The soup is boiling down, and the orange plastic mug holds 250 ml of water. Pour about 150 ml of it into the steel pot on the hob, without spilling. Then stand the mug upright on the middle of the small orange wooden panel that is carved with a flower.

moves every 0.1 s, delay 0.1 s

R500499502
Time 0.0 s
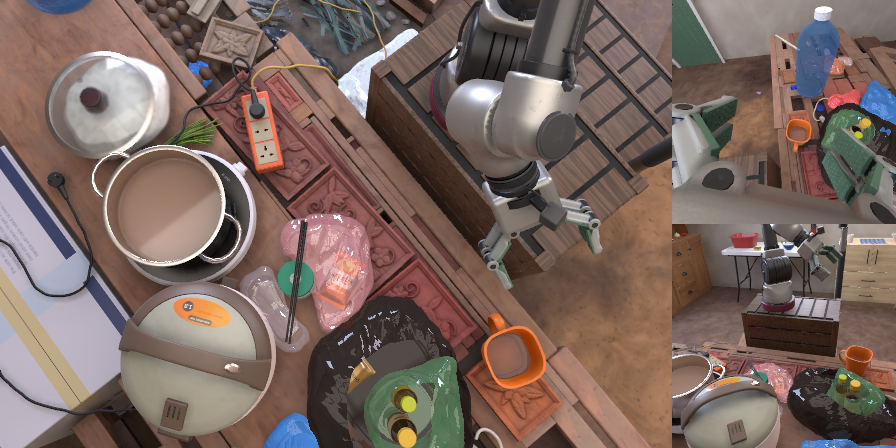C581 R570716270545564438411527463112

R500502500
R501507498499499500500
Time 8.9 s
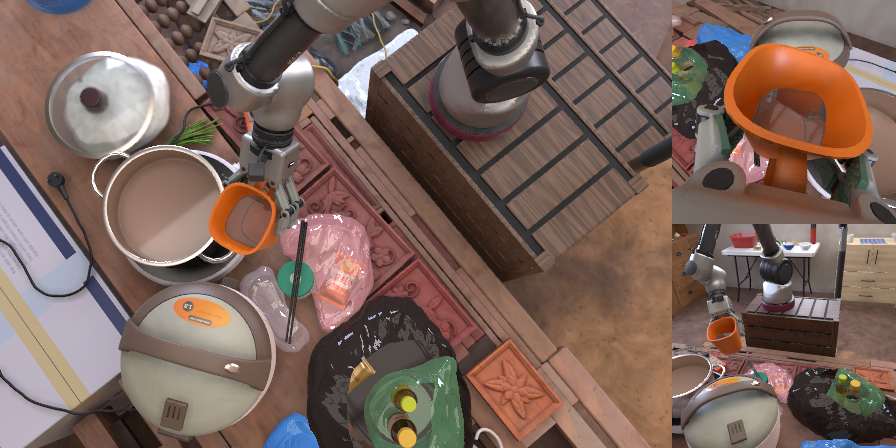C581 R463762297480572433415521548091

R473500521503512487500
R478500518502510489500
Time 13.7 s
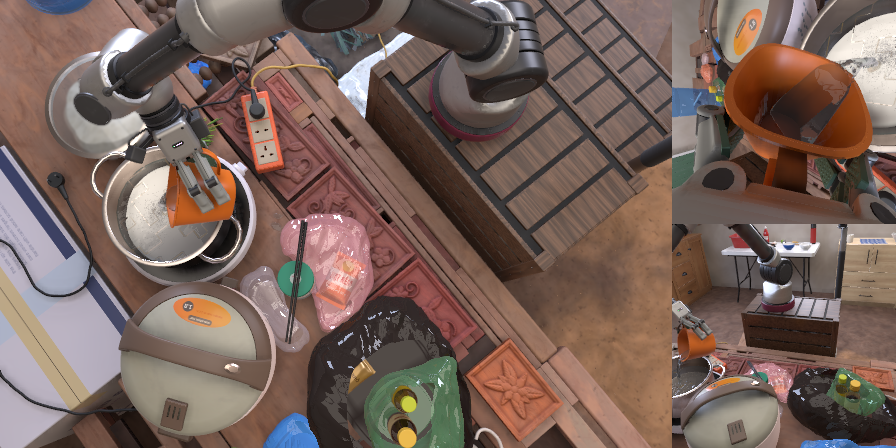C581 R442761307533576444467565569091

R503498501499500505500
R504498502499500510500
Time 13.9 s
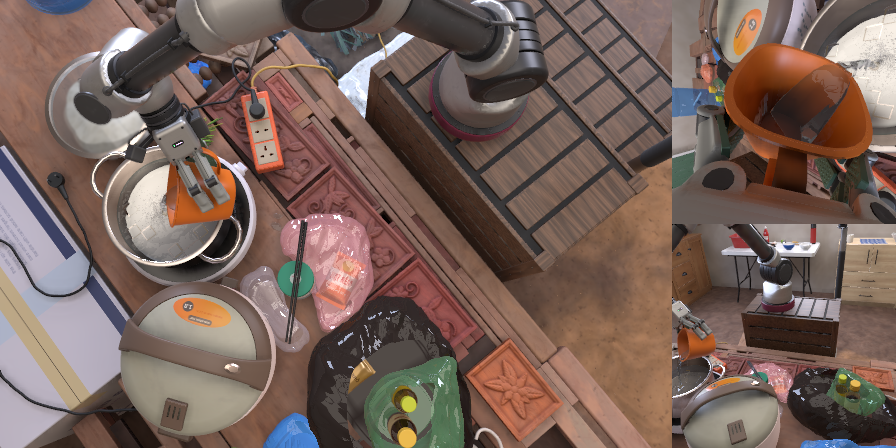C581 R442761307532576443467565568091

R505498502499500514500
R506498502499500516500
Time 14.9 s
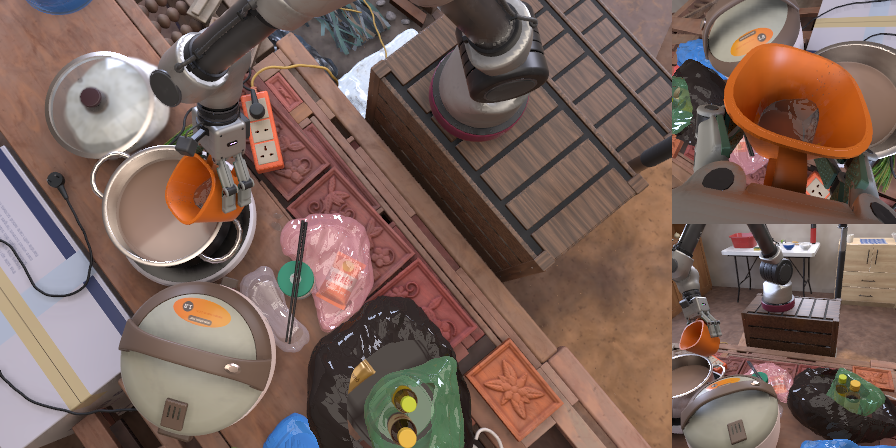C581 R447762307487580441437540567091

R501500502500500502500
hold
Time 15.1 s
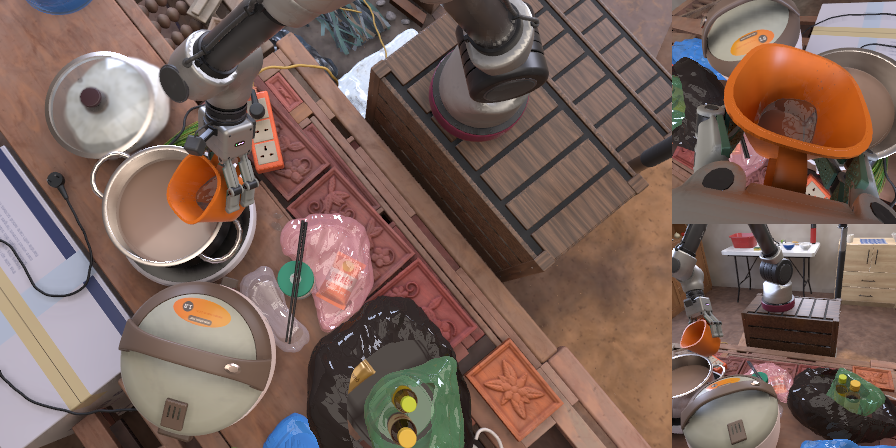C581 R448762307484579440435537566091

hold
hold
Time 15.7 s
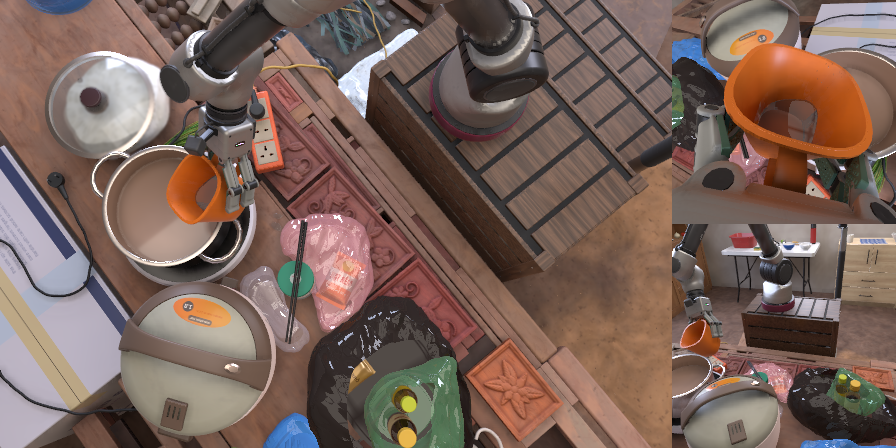C581 R448763307483579441435536567091

R509499494499496505500
R515498488499494508500
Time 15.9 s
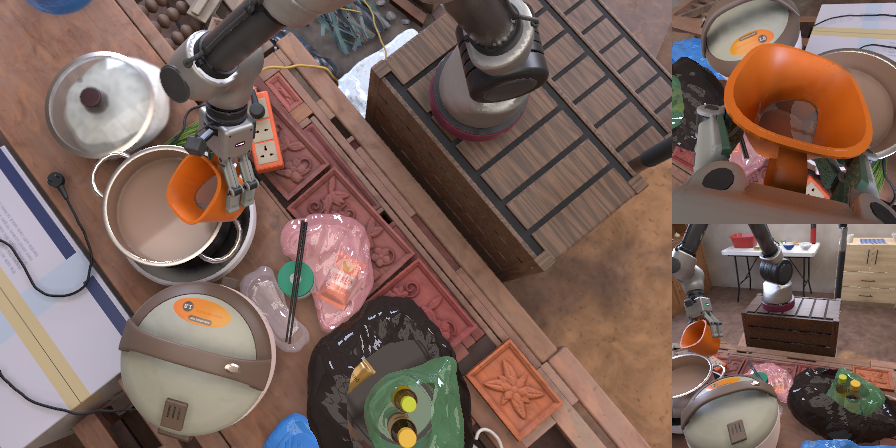C581 R448763307483578440434536566091

R519498484498491511500
R523498479497488513500
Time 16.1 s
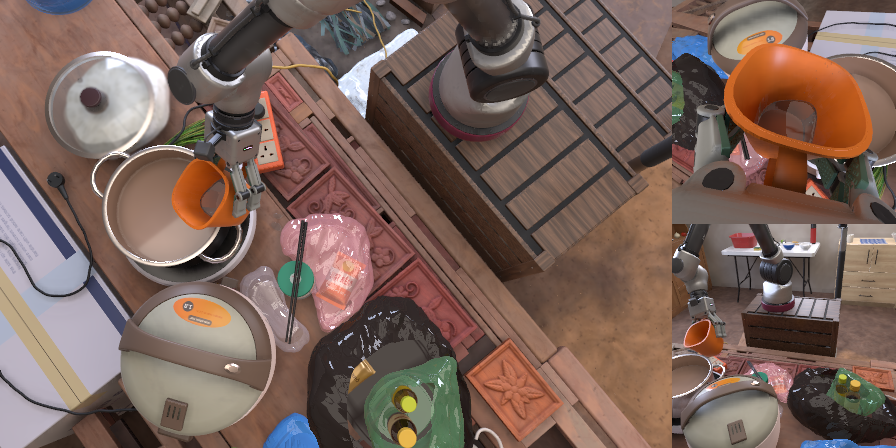C581 R451763304481577439430533563091

R527498476497487513500
R531498473496486513500
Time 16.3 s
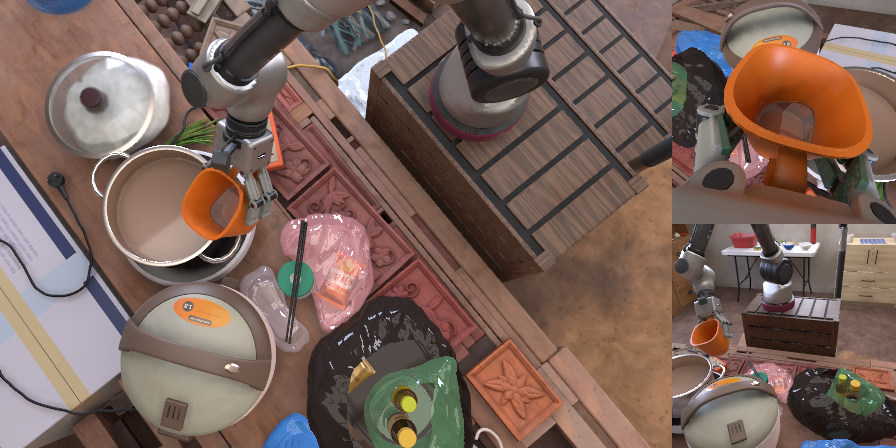C581 R455762300479575437422526557091

R533499471495484512500
R534500470495483511500
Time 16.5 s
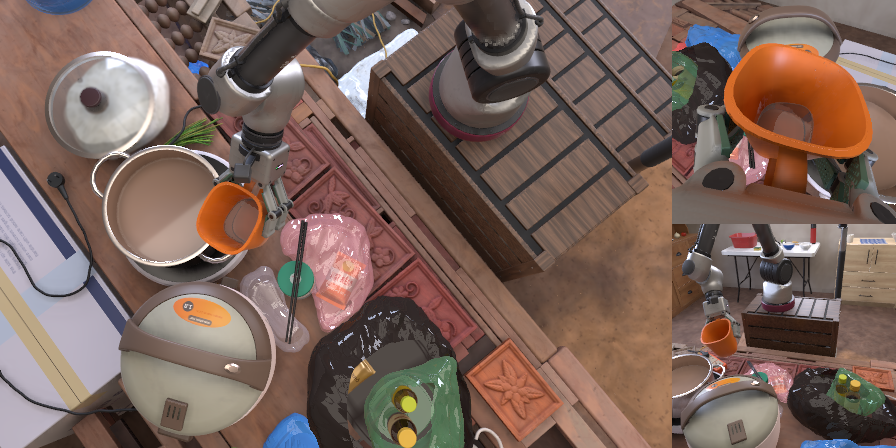C581 R461762294479572434415520549091

R536500468495482509500
R538500467495481508500
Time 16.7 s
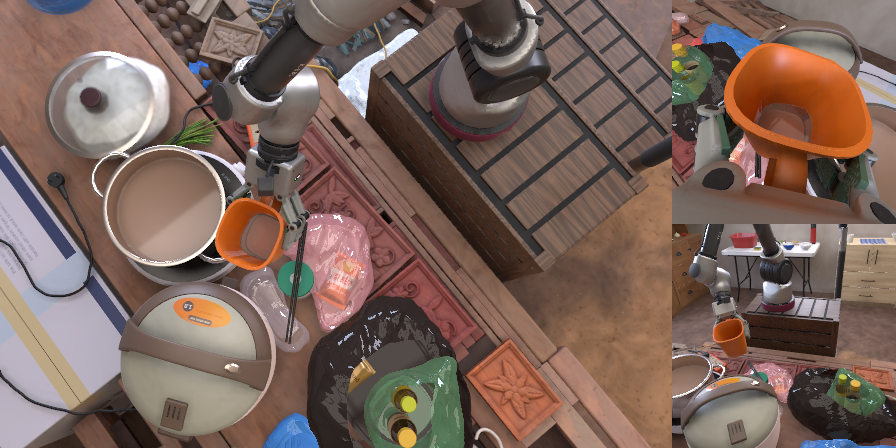C581 R468762288481568429409514538091

R540501466495480506500
R543502464495480505500
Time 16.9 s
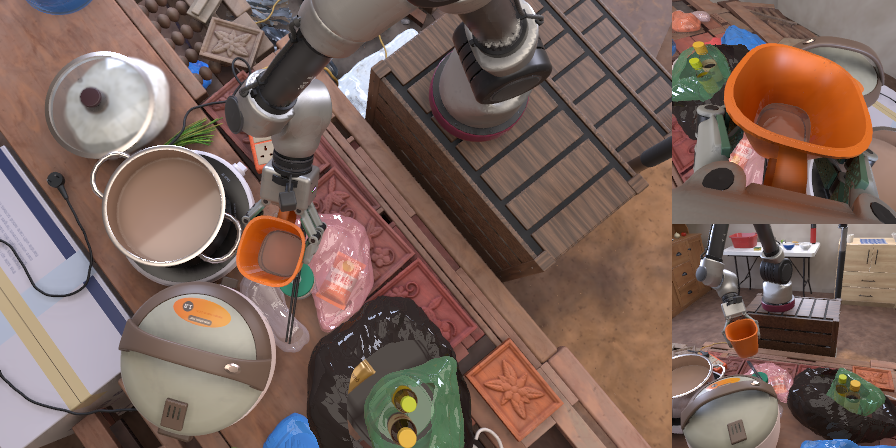C581 R476763280486565425404509526091

R545502463495481504500
R547501464496481503500
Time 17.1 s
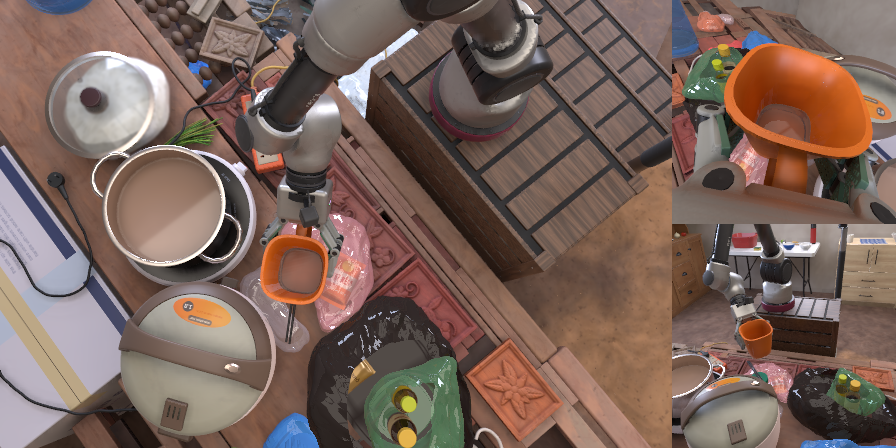C581 R484763273494563422401506512091

R548501465496482502500
R549501466497483501500
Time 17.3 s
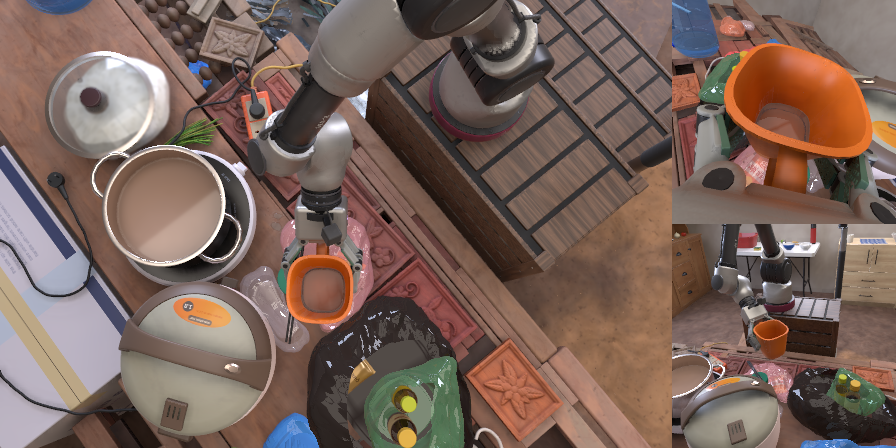C581 R494764265503561421400503499091

R550501466497484501500
R551499467498486500500
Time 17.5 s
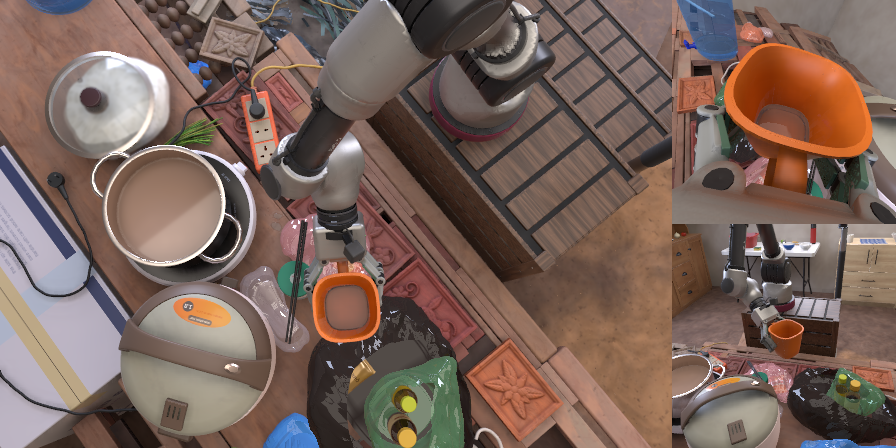C581 R503764258511559420401502487091

R552499469498487500500
R552499471498488500500
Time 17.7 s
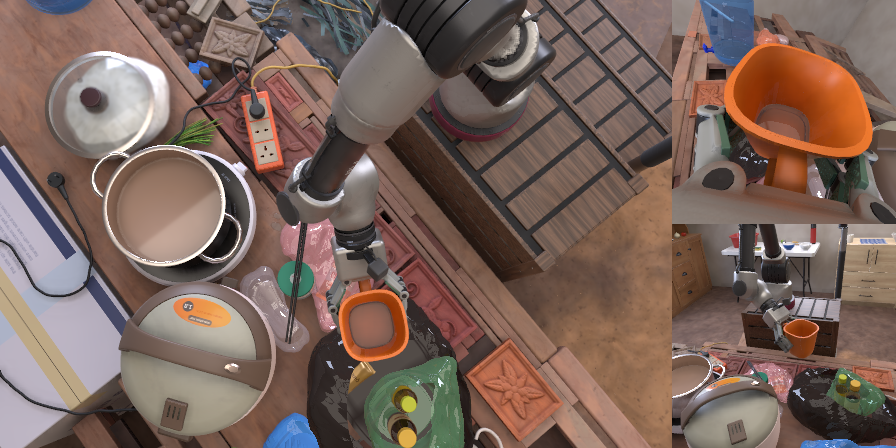C581 R514765251519559421403501478091

R552499471499488500500
R553499472499489499500
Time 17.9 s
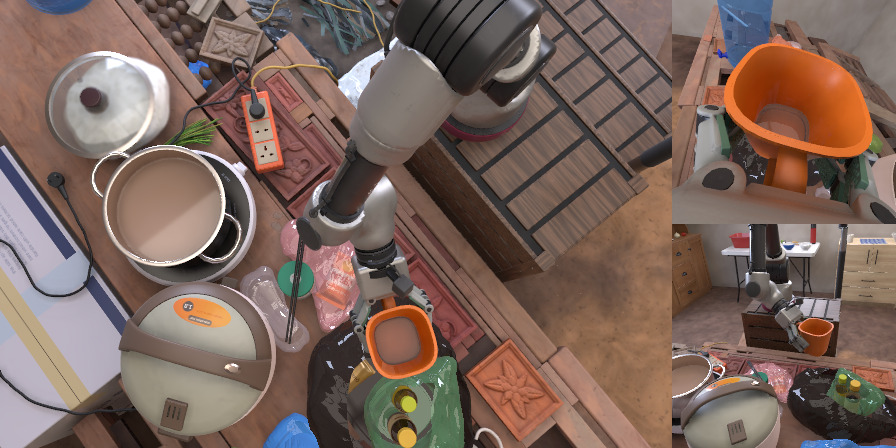C581 R524765244525558423405500470091

R554501473499490499500
R554504474499490499500
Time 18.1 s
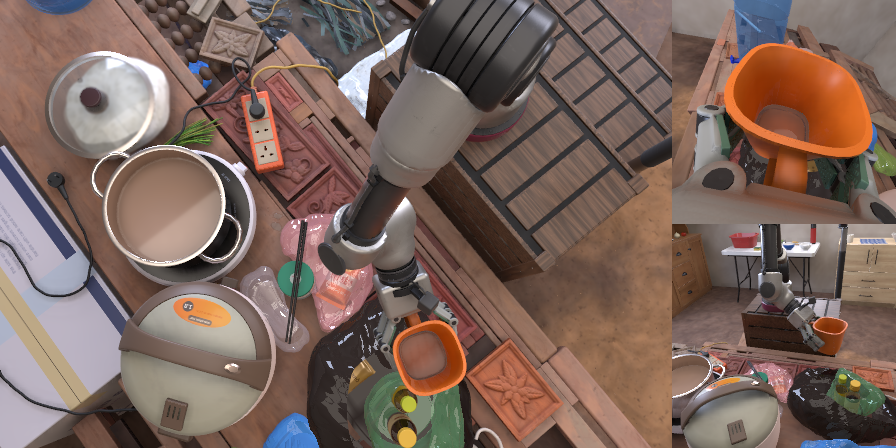C581 R535765238530558425407500463091

R554507475500490499500
R553512477500491499500
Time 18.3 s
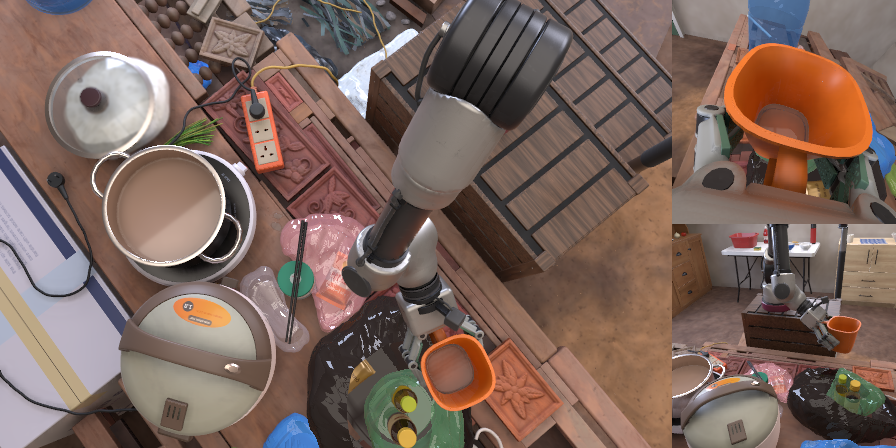C581 R546766233535558427410500457091

R552518480499492499500
R549525483499492499500
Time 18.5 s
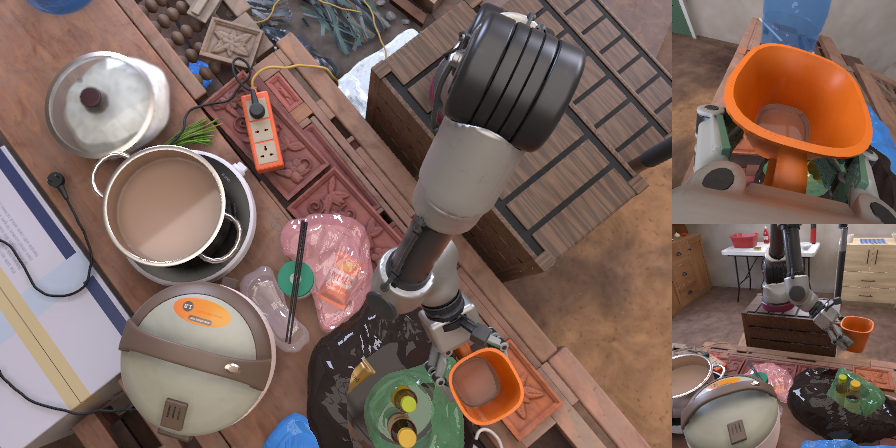C581 R557768228540558429413500451091

R546532488499493500500
R540541492500495500500
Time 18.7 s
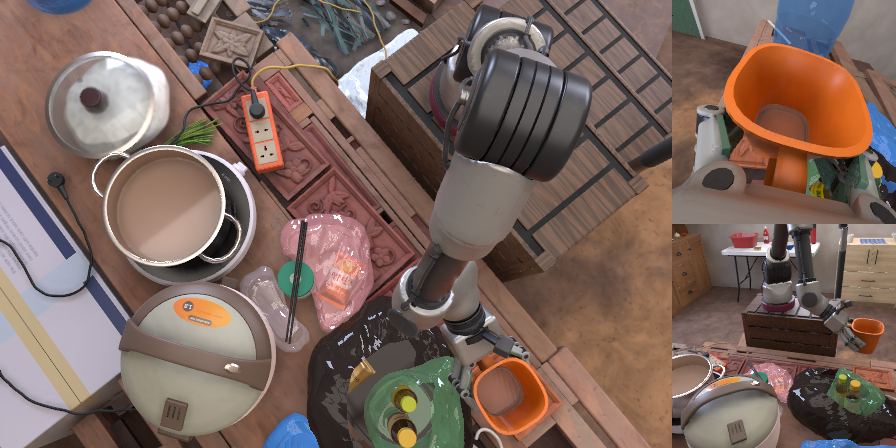C581 R567773224544558431416500446091

R533548496500496499500
R525552498
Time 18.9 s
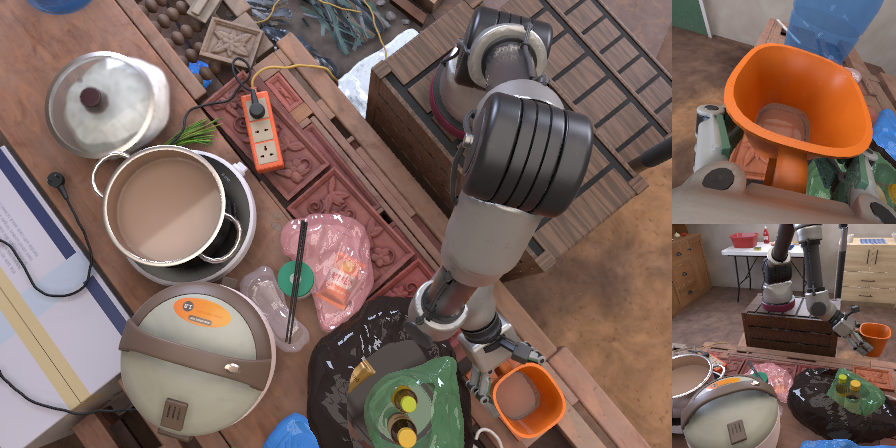C581 R575781222546558433418500443091

R518553499499498499500
R512549500
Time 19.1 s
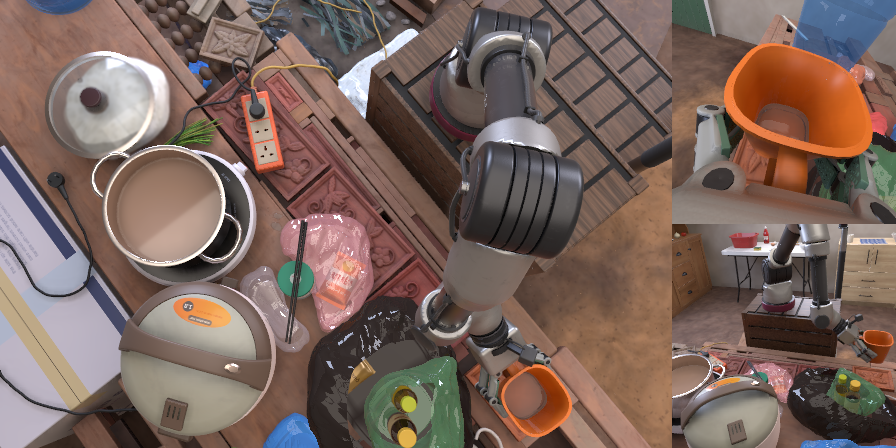C581 R581792221548558434419501441091

R507544501500499500500
R504535502
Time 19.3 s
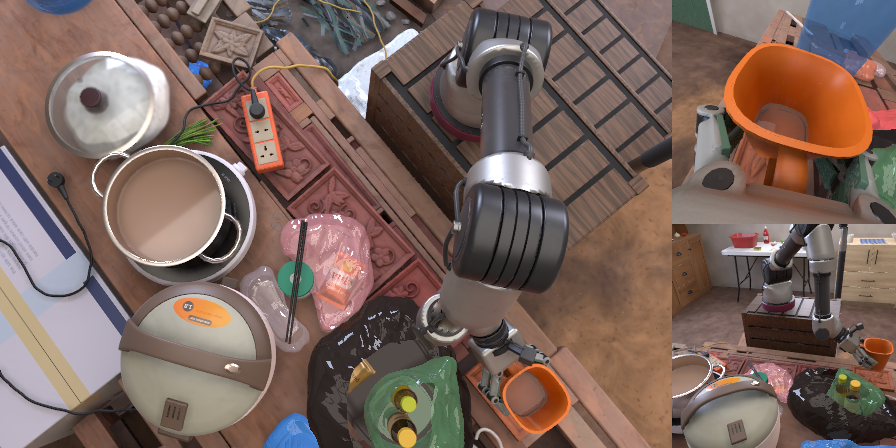C581 R584802220549557434420500441091

R502527501
R501519502
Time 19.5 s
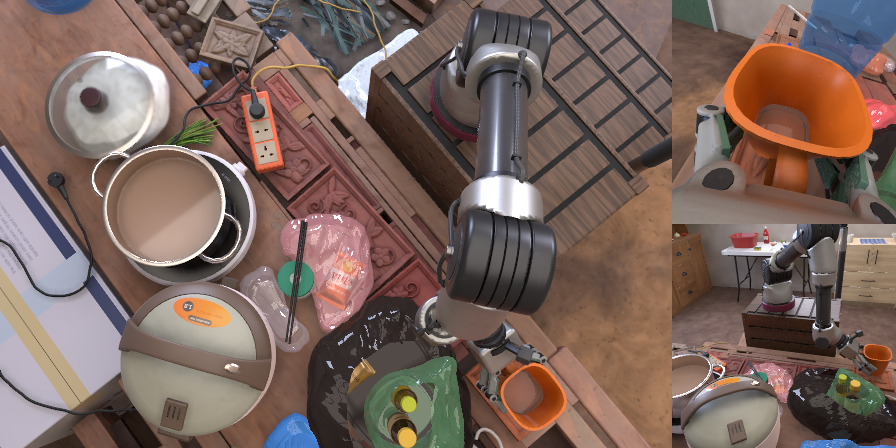C581 R584810220549558435420501440091

R501514501
R500510501
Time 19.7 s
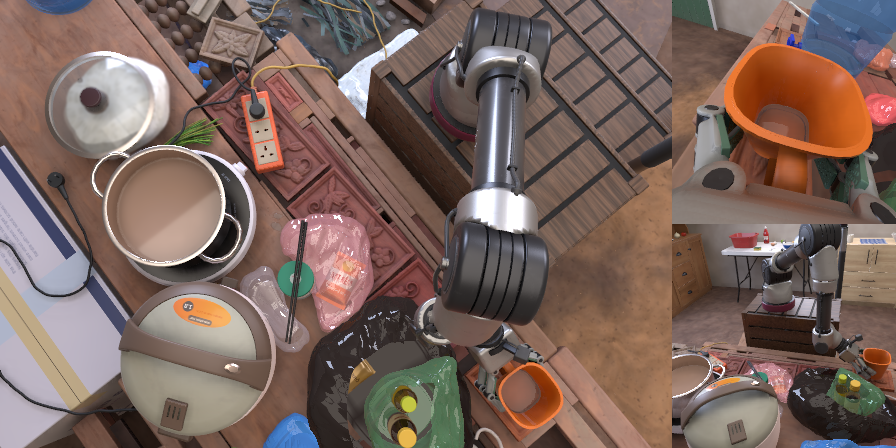C581 R585815220549558435420501440091

R500508502
hold
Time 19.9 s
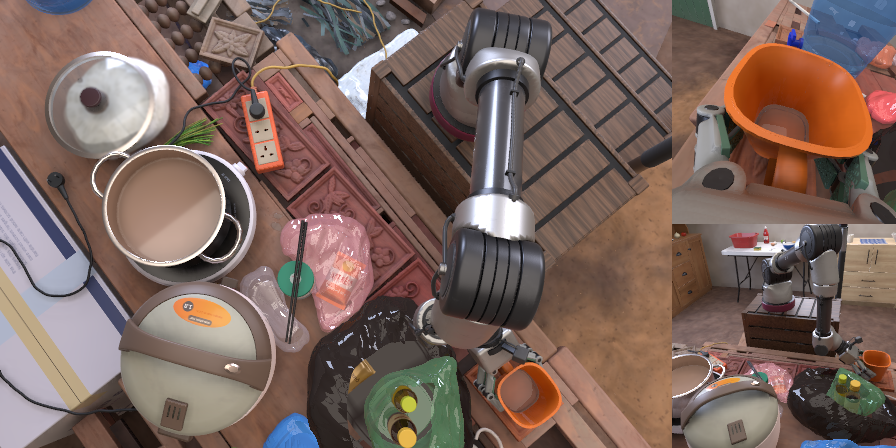C581 R585817220549558435420501440091

hold
hold
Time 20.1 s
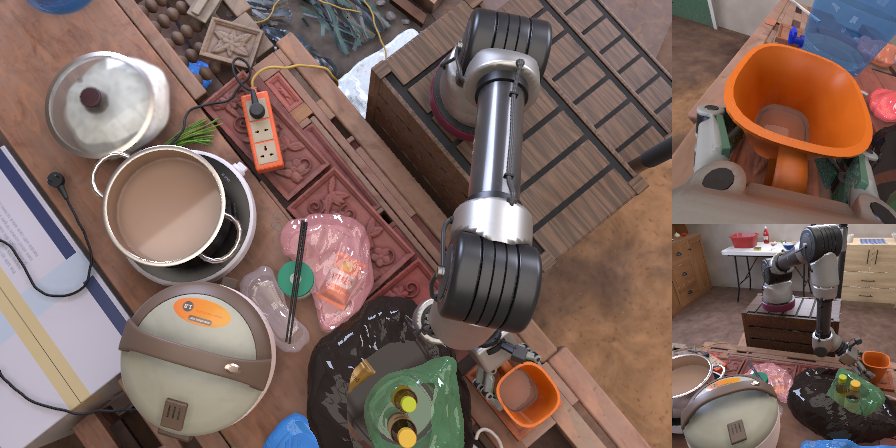C581 R585818220549558435420500440091

R500500501500500500521
hold
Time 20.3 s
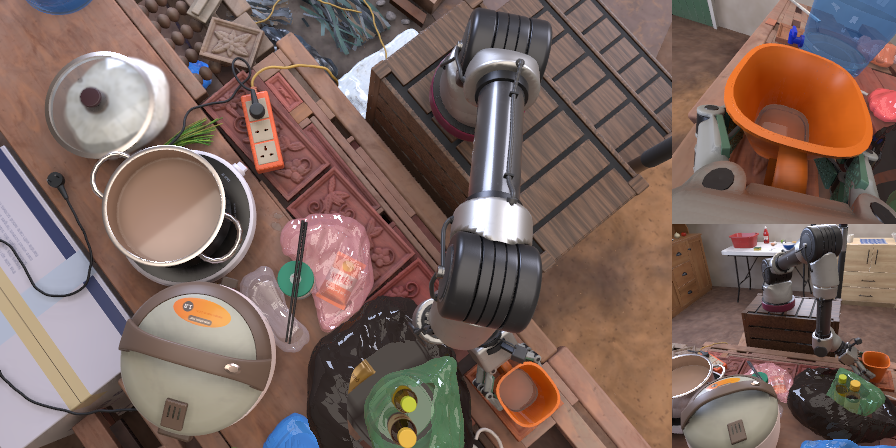C581 R585818220549558435420500440091

hold
hold
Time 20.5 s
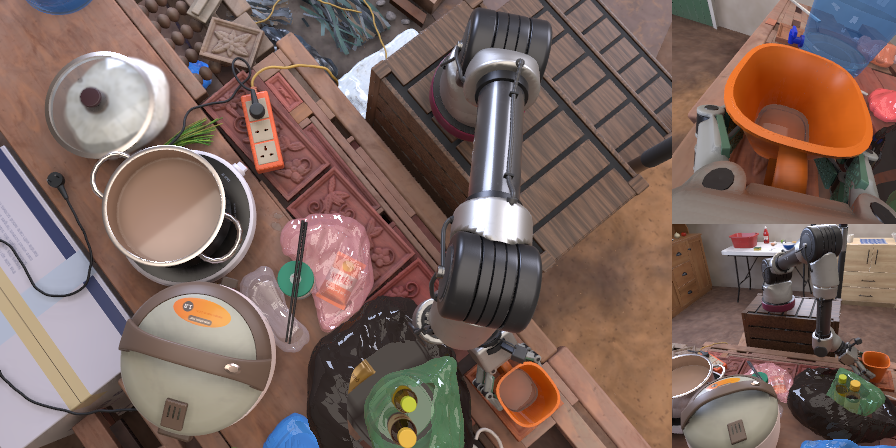C581 R585818220549558435420500440091

hold
hold
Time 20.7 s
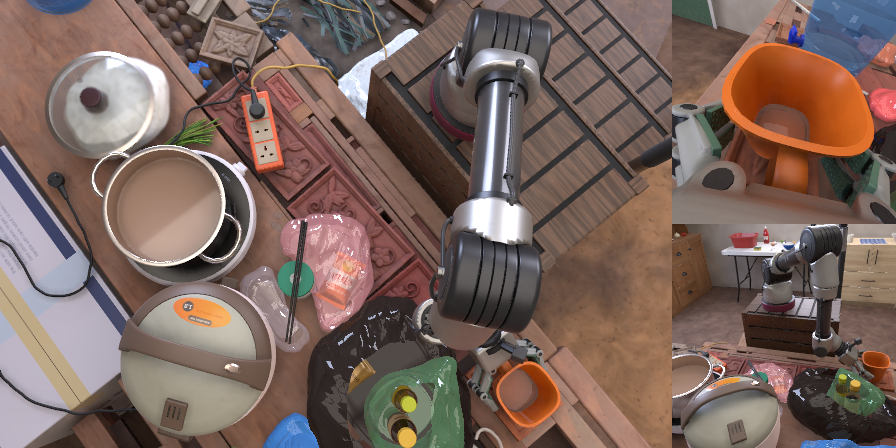C581 R585819220549558435420500440111

R500498502
R497496506
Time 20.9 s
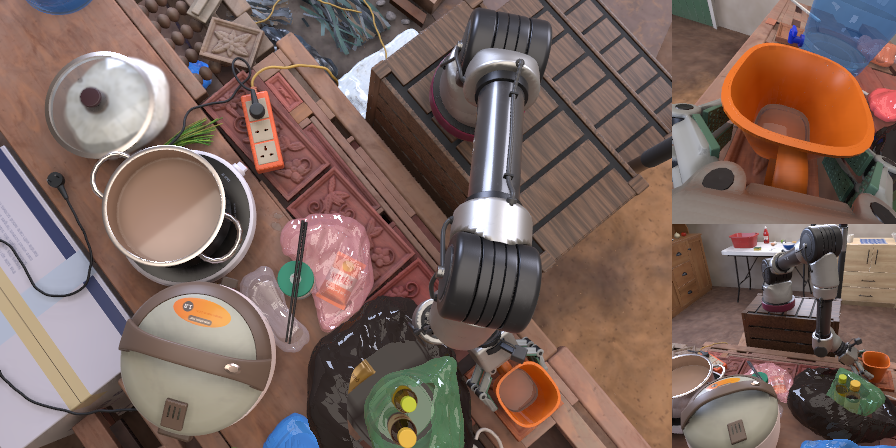C581 R585819220549558435420501440112

R492492512
R488487517
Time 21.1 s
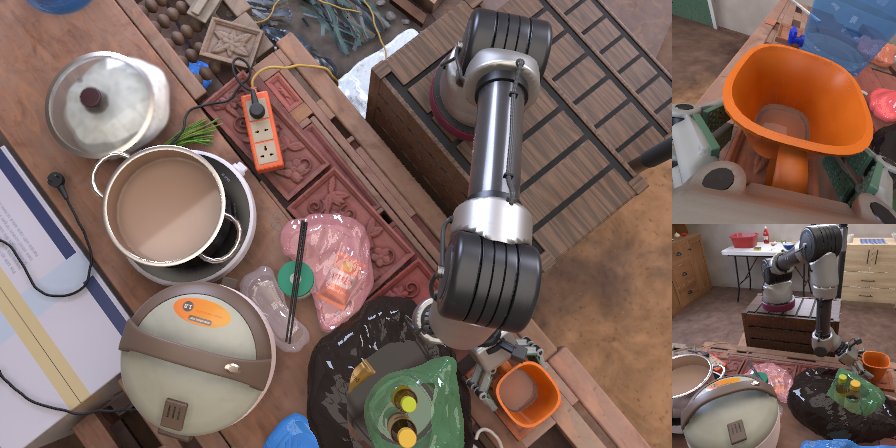C581 R584818221549558435420501440112

R487481519
R489473516
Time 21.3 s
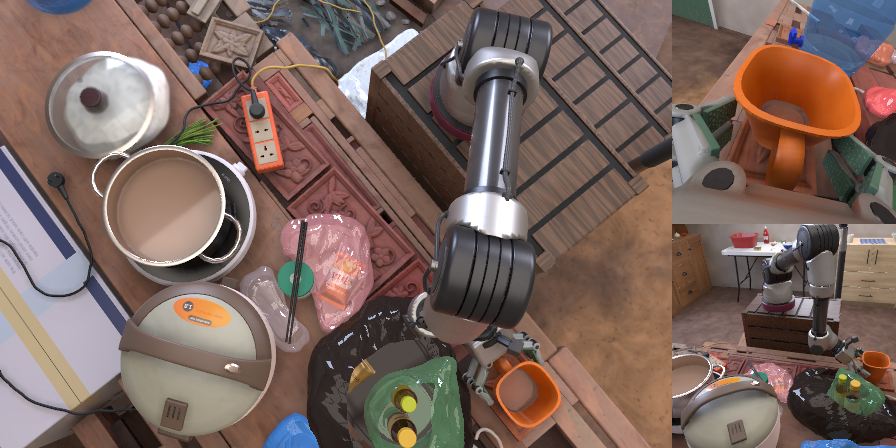C581 R582816224549558435420501440112

R492465512
R496458507
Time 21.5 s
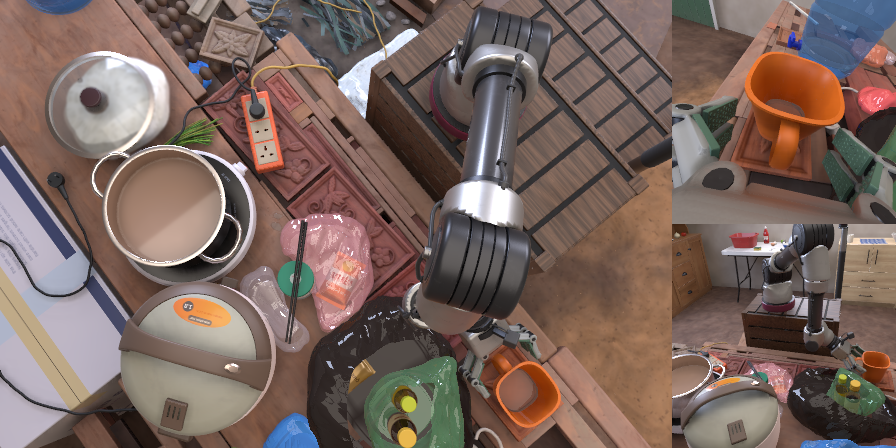C581 R579811228549558435420501440112

R499455504
R500453502
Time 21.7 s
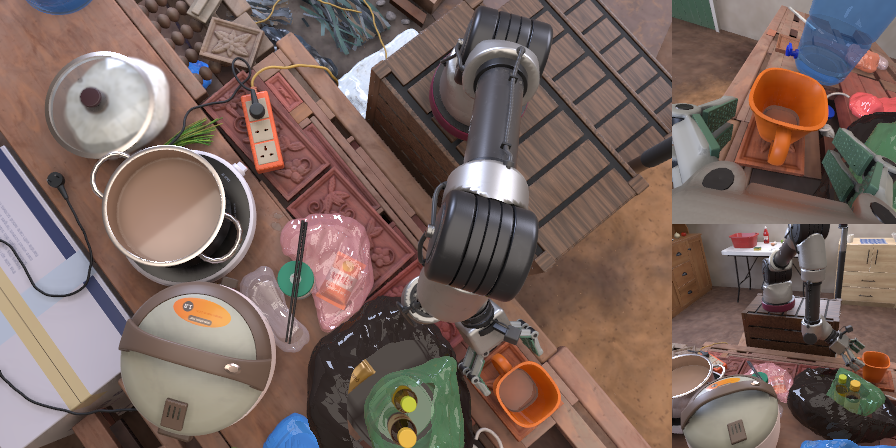C581 R578803229549558435420500440112

R500453501
R500456501
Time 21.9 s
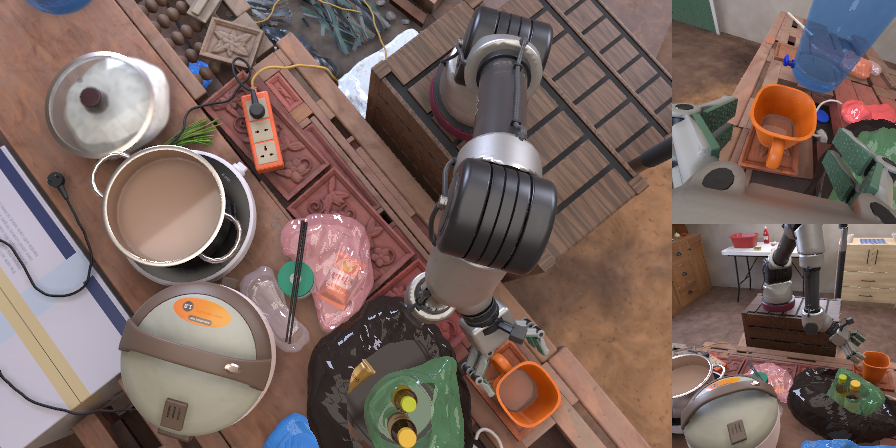C581 R578793229549558435420501440112

R500461501
R500470502
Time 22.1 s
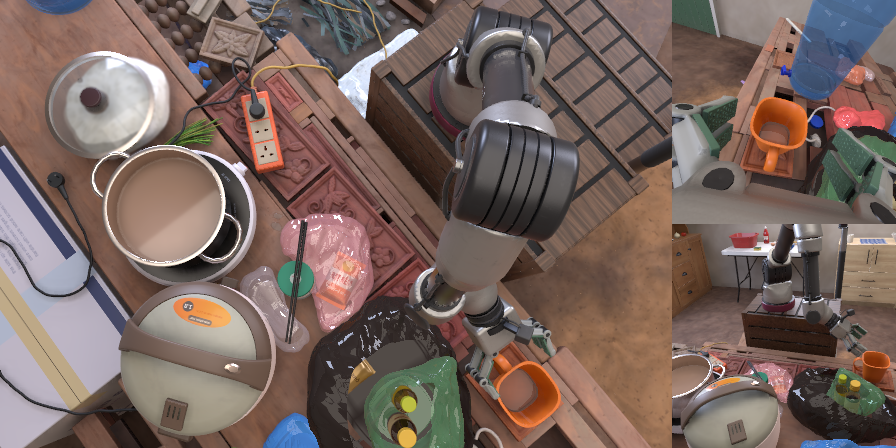C581 R578784229549558435420500441112

R500478502
R501488501
